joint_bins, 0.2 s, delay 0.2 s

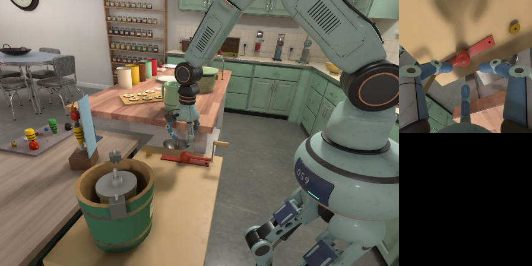R joints 36 37 105 11 30 41, 378 -294 800, 2 -1 -100, 8 -100 1, 54, tips 0 -35 136, 30 18 136, -30 17 136. Torso joints 247. Base. Camera 546 390 1189, -28 -85 -45, -96 28 7

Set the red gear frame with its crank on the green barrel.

128 128 128 128 128 128 96 128 128 128 128 128 128 128 128 128 128 128 128 128
